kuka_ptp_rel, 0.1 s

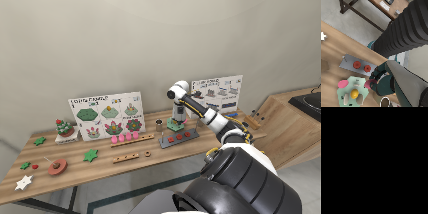R joints 8 55 102 67 -113 -130, 359 -489 156, 34 -24 -91, -73 55 -42, 1, tips 15 38 124, 24 55 125, 6 55 125, -10 43 56, -22 42 51. Torso joints 460. Base. Head -42 42. Camera 53 -61 728, 55 -49 -68, -66 -75 0

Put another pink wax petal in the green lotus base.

PTP_REL {A1 -1.17, A2 0.79, A3 -0.41, A4 -1.04, A5 0.95, A6 -6.29}
GRIP(0.0)
